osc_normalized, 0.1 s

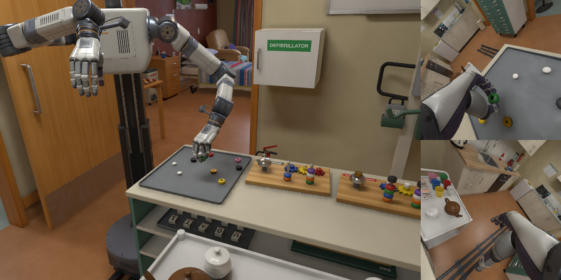R 625 20 447, 0 0 -100, 100 0 0, 96, tips 15 -12 123, 21 106 124, 4 106 125, -13 107 122, -28 104 102. L 408 337 91, 0 -1 -100, -63 77 0, 22, tips 15 -27 124, 24 -64 126, 7 -64 125, -10 -41 57, -22 -41 52. Base. Camera 1531 250 640, -92 10 -39, 11 99 -2

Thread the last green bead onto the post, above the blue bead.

[0.000, 0.000, 0.000, 0.000, 0.000, 0.000, -1.00, 0.000, 0.000, 0.000, 0.000, 0.000, 0.000, 0.000, 0.000, 0.000, 0.000, 0.000, 0.000, 0.000, 0.000, 0.000, 0.049, 0.132, 0.035, -0.010, 0.006, 0.114, 0.86, 0.000, 0.000, 0.000, 0.000, 0.000, 0.000, 0.000, 0.000, 0.000, 0.000, 0.000, 0.000, 0.000, 0.000, 0.000, 0.000, 0.000, 0.000]
